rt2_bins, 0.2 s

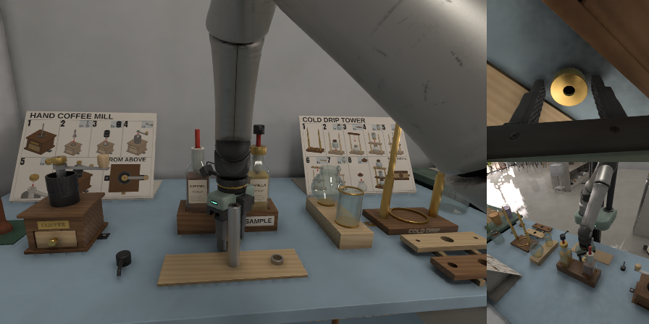R 492 206 16, 0 0 -100, 71 -71 0, 54. Base. Camera -52 257 337, 96 -13 -25, -13 -99 3

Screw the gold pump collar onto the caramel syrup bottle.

0 128 128 128 128 128 128 184 128 128 128
